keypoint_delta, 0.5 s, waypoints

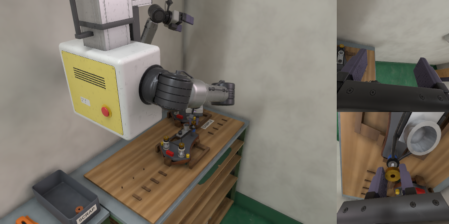R 138 803 1250, 0 100 0, -100 0 6, 27. L 85 281 1381, 84 39 39, 54 -49 -68, 94. Base. Camera 972, -1 51 86, 100 1 0

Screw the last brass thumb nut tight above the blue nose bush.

R500510500496501500505501499 L500500500
